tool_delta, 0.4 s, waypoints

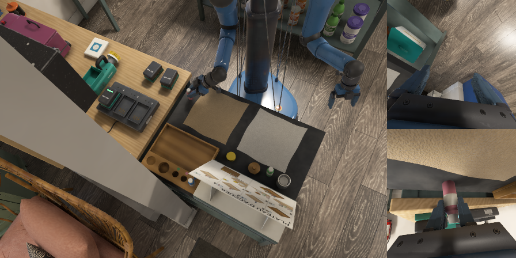R -215 1371 796, -74 67 -1, 1 0 -100, 29. L 533 1362 666, 1 97 -26, 100 0 4, 94. Base. Camera 2278, -13 91 39, 99 14 0

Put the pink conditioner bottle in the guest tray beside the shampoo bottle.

R474530481494500495494 L500500500 B500500500
